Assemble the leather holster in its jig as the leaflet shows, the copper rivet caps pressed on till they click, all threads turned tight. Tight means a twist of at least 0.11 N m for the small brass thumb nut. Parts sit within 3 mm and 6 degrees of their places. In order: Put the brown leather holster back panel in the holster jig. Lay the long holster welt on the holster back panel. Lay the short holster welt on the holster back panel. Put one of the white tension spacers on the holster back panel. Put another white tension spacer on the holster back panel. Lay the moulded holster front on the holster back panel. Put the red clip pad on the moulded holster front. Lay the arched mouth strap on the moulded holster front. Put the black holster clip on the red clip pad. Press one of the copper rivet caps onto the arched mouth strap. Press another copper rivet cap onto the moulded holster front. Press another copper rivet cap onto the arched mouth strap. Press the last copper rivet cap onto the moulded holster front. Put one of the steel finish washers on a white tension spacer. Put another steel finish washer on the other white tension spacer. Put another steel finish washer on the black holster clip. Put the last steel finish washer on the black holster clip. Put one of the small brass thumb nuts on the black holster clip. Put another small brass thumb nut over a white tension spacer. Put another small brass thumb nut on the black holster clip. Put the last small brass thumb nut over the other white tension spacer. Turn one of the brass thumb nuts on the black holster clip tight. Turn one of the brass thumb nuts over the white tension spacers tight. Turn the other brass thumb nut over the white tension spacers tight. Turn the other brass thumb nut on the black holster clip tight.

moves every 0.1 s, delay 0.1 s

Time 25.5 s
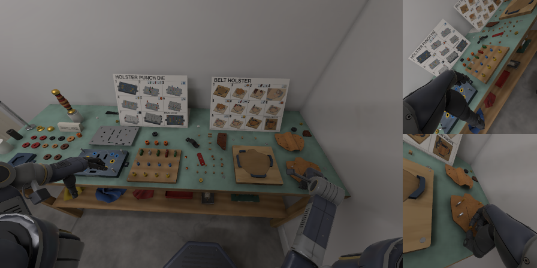C548 R614670327508599509560488579001t517536606i518560608m506543574r490540566l479539559e552640239 L399633311500600500455500411096t515512623i521394624m504394625r487393622l472396602e413631240 E503548

Rt500502500
Rt500502500
hold
hold
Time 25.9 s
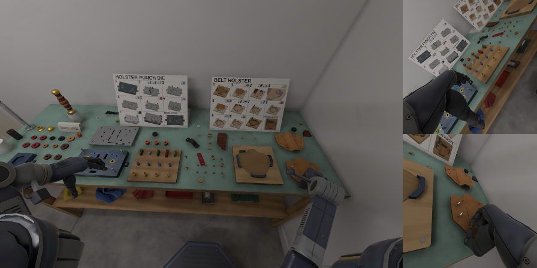C548 R614670327508599509560488579000t517539606i518561608m506543574r490540566l479539559e552640239 L399633311500600500455500411096t515512623i521394624m504394625r487393622l472396602e413631240 E503548

hold
Rt500502501
hold
Rt500502501
Rt500500499i500497498
Rt501506495i502490495m500500497r500500497l500500498
Rt502513491i503485491l501500497
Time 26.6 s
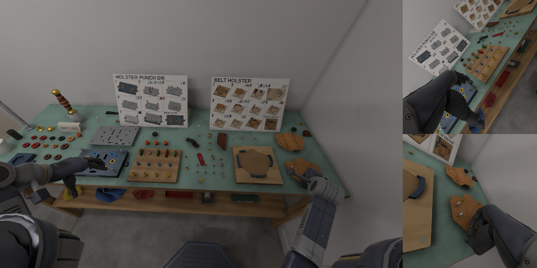C548 R614670327508599509560488579000t517542606i518560608m506543574r490540566l479539559e552640239 L399633311500600500455500411096t515512623i521394624m504394625r487393622l472396602e413631240 E503548

Ri503486492m500500497r500500497
Rt501509495i501490495m500500497r500500497l501501497
Rt501505497i500494497m500500497r500500497
Rm500500497r500500497l500500498
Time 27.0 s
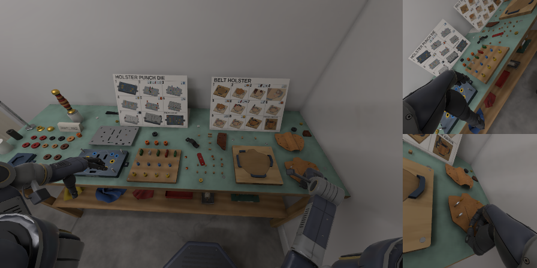C548 R614670327508599509560488579000t517543604i518558607m506543570r490540563l479539556e552640239 L399633311500600500455500411096t515512623i521394624m504394625r487393622l472396602e413631239 E503548

Rm500500497r500500497l500500498
R500497499i501493497m500500497l500500498
R500494499t501506497m500500497r500501497l500501498
R501492500
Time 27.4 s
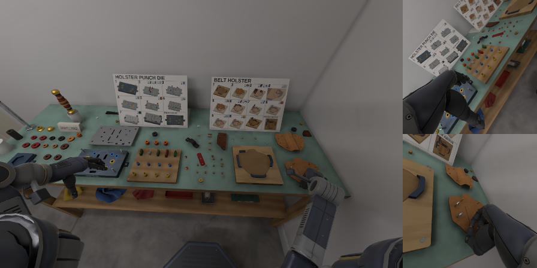C548 R613670327507599509560488579000t518542605i518558607m506544566r490540559l479540553e552640239 L399633311500600500455500411096t515512623i521394624m504394625r487393622l472396602e413631239 E503548

R501491499m500501498l500501499
R500487499m500501498r499501499l500501499
R500483499t502509495i502491495
R500476499t502511494i502490494m500501499r500502499
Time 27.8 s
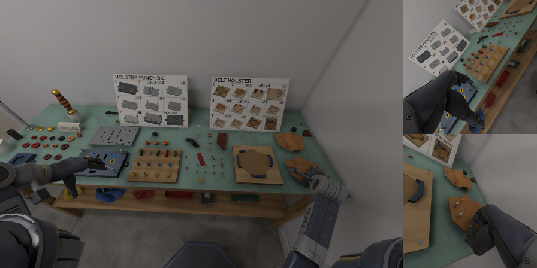C548 R614665327508599509560488579000t518542605i518558607m506544564r490541557l478541552e554640239 L399633311500600500455500411096t515512623i521394624m504394625r487393622l472396602e413631239 E503548

R500471499t502512493i502488493
R500472500t502514492i503486492e521498500
R501478499t502515490i503485491e520497500
R501487499t502516489i503484490
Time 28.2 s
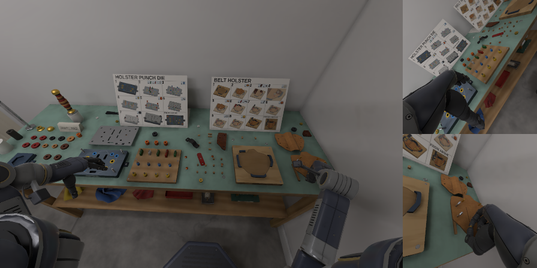C548 R613654327508599509560488579000t518543605i518558608m506545563r490543556l478542551e560639239 L399633311500600500455500411096t515512623i521394624m504394625r487393622l472396602e413631239 E503548

Ri504483489
hold
hold
R487499502502500500500
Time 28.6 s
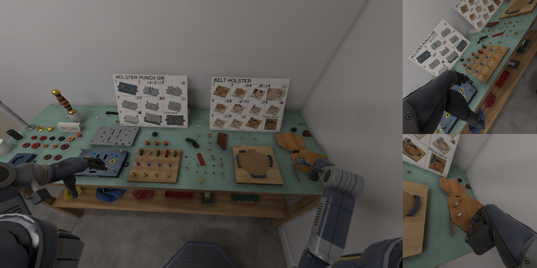C548 R613651327508599509560488579000t517543605i518558608m506545563r490543556l478542551e563639239 L399633311500600500455500411096t515512623i521394624m504394625r487393622l472396602e413631239 E503548

R472500505
R460500508502499500500
R453499510
R450499510
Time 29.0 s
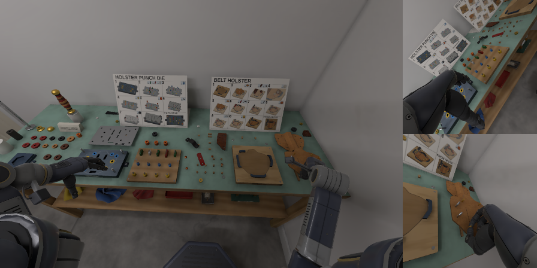C548 R602651329507599512560486579000t518543605i518557608m506545563r490543556l478542551e556640239 L399633311500600500455500411096t515512623i521394624m504394625r487393622l472396602e413631239 E503548

R450499509500499500500
R450499508
R450500509
R451500509500499501500
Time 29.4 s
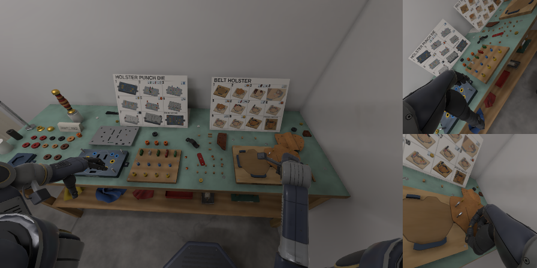C548 R580651334507599512559486579000t518543605i518557608m506545563r490543556l478542551e552640237 L399633311500600500455500411096t515512623i521394624m504394625r487393622l472396602e413631239 E503548

R454501508e528499513
R464506506e522499512
R476512504e508499505
R488517502e493501495
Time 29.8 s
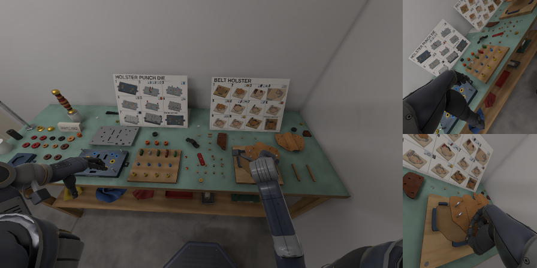C548 R560652338507599512559486580000t518543605i518557608m506545563r490543556l478542551e560639242 L399633311500600500455500411096t515512623i521394624m504394625r487393622l472396602e413631239 E503548

R496521500e480502487
R500522498500499500500
R500519498
R500511499
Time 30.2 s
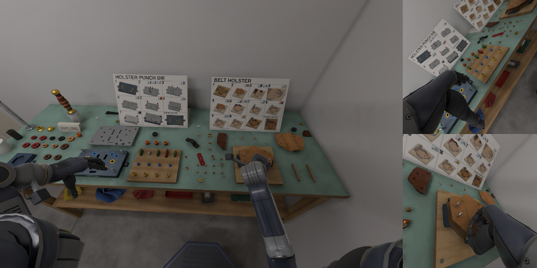C548 R557661338506599511558487580000t518543605i518557608m506545563r490543556l478542551e554640238 L399633311500600500455500411096t515512623i521394624m504394625r487393622l472396602e413631239 E503548

hold
R501500499 L501499499
hold
hold
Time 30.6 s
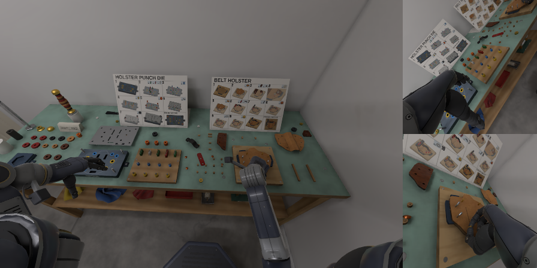C548 R557665338507599512558487581000t518543605i518557608m506545563r490543556l478542551e550639236 L399633311500600500455500411096t515512623i521394624m504394625r487393622l472396602e413631239 E503548

hold
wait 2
R502499500
hold
hold
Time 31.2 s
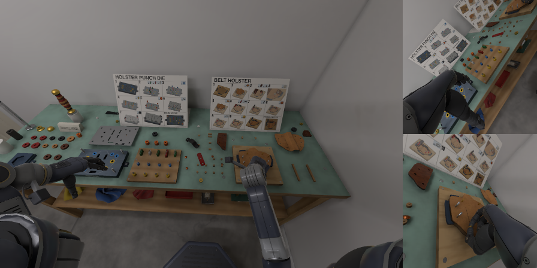C548 R557664338507599512558487581000t518543605i518557608m506545563r490543556l478542551e551639236 L399633311500600500455500411096t515512623i521394624m504394625r487393622l472396602e413631239 E503548

hold
R501498500501501500500
hold
hold
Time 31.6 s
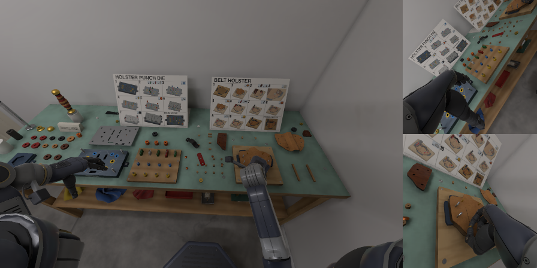C548 R557664339507599512559486580000t518543605i518557608m506545563r490543556l478542551e551640236 L399633311500600500455500411096t515512623i521394624m504394625r487393622l472396602e413631239 E503548

R501500499
R501501499
R501502499
R501503499
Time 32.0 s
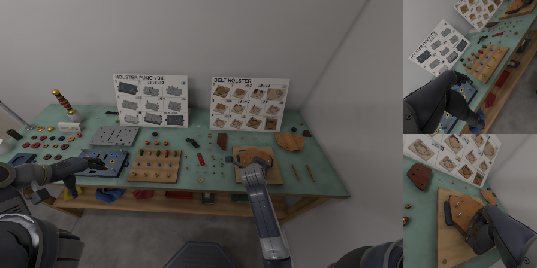C548 R557665339507599512559486580000t518543605i518557608m506545563r490543556l478542551e551640236 L399633311500600500455500411096t515512623i521394624m504394625r487393622l472396602e413631239 E503548

R500503499
R500503499
R501504499
hold
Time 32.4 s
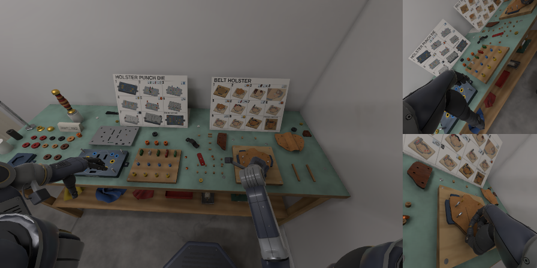C548 R557666339507599512559486580000t518543605i518557608m506545563r490543556l478542551e550639236 L399633311500600500455500411096t515512623i521394624m504394625r487393622l472396602e413631239 E503548

hold
hold
R501500499500500501500t502509495i502491495
Rt501500500i500499500
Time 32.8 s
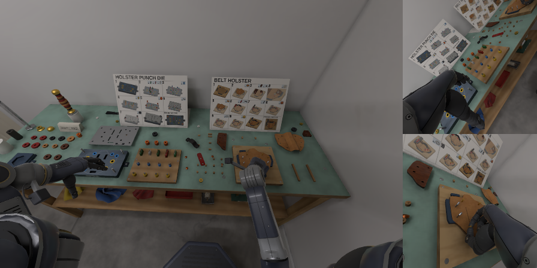C548 R557667339507599512558486580000t518543606i518557608m506545563r490543556l478542551e549639235 L399633311500600500455500411096t515512623i521394624m504394625r487393622l472396602e413631239 E503548

Rt500498500i500501500
Rt500497500i500503500
R500499499t500496499i500504499
Rt500491500i499506499m500499503r500499502l500499501e497500500
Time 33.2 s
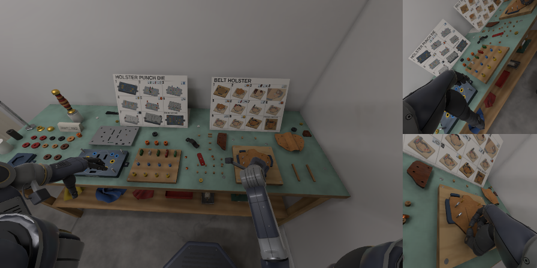C548 R557667339506599512559487580000t518540606i518560608m506545563r490543556l478542551e549639235 L399633311500600500455500411096t515512623i521394624m504394625r487393622l472396602e413631239 E503548

Ri499503500m500499506r500497503l500499503
Rt500494501r500498506l500499503
Rm500500506r500499504l501499506
Rm500500505
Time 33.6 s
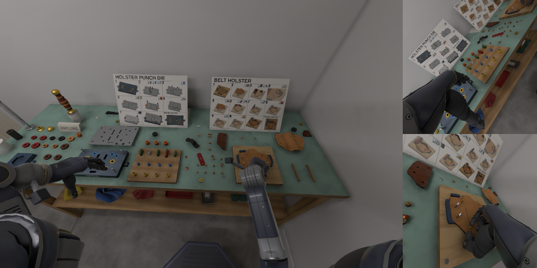C548 R557667339506599512559487580007t518532606i518564608m506544568r490540561l478540554e548639235 L399633311500600500455500411096t515512623i521394624m504394625r487393622l472396602e413631239 E503548

R501496499m500500502r500500502l501499504
R501490499m500500502r500500502l500500502
R501482500498500501500m500500502r500500502l500500501
R502474500494500503500r500500502l500500501e555498533
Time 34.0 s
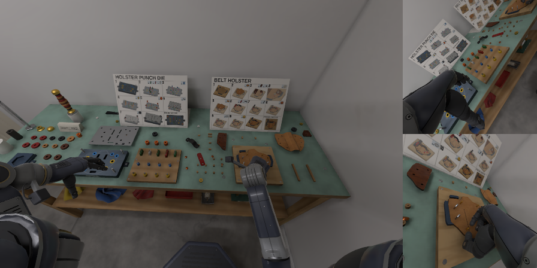C548 R557664339506599512559487580007t518531606i518564608m506544572r490540564l479539559e550639236 L399633311500600500455500411096t515512623i521394624m504394625r487393622l472396602e413631239 E503548

R502470500492500504500r500500502
R501469501492500504500m500500501
R501477500494500503500
R499488499
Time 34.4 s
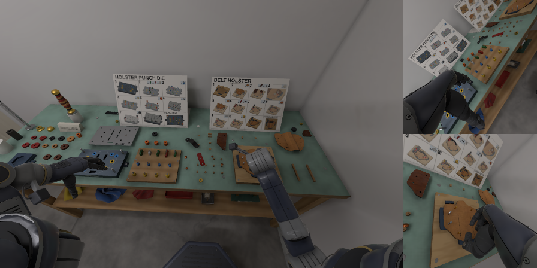C548 R557651339501600501559498581007t518531606i518564608m506544574r490540566l479539560e571637252 L399633311500600500455500411096t515512623i521394624m504394625r487393622l472396602e413631239 E503548

hold
hold
hold
Rt500499501i500501502m500500501
R501500500t500492509i499509511m499501510
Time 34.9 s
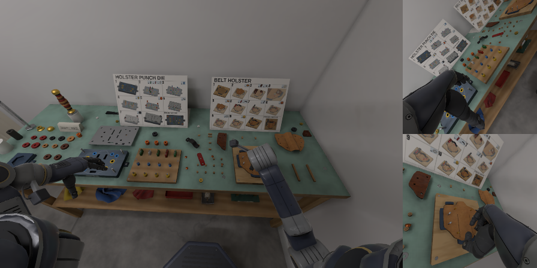C548 R557650339500600500559500581007t518531606i518564608m506544574r490540566l479539560e573636255 L399633311500600500455500411096t515512623i521394624m504394625r487393622l472396602e413631239 E503548

Rt500479517i499523517m498514535
Rt500466515i502534513m497544547
Rt499469507i506529504m499557536
Rt498479501i506516499m502541515
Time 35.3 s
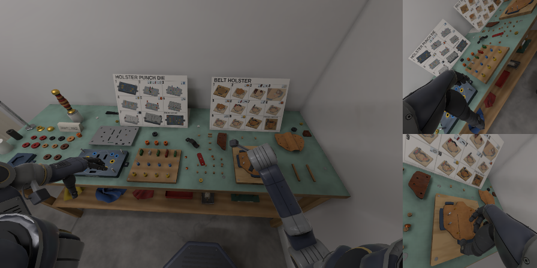C548 R557650339500600500559500581049t518510623i517589626m504558611r490540566l479539560e573636255 L399633311500600500455500411096t515512623i521394624m504394625r487393622l472396602e413631239 E503548

Rt498491499i505507498m503522501
Rt498495499m502510499
hold
Rm500503500
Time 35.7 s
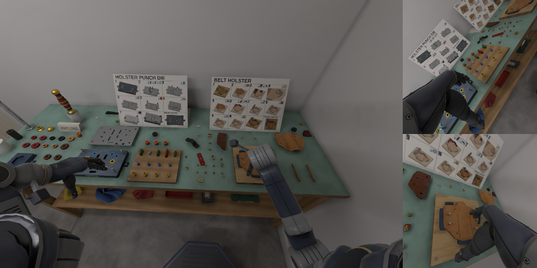C548 R557650339500600500559500581096t516489623i524603625m506604625r490540566l479539560e573636255 L399633311500600500455500411096t515512623i521394624m504394625r487393622l472396602e413631239 E503548

hold
Ri500504499
B501500500
B509497500
B522493501
